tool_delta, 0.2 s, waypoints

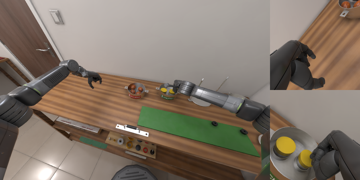R 310 482 521, 9 96 28, 24 -29 93, 0, tips 21 44 81, 17 48 125, 6 44 74, -10 40 66, -22 39 60. L -291 442 534, 0 100 0, -57 0 -82, 35, tips 15 -12 124, 15 -81 125, 6 -43 74, -10 -40 66, -21 -39 60. Base. Head -6 39. Camera 540, 0 68 73, 100 -1 0

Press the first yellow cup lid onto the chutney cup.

R499497507t500500500i500501500m500500500r500500500l500500500 L500500500500500500501t500500500i500500500m500500499r500500500l500500500 B500500500 E500500
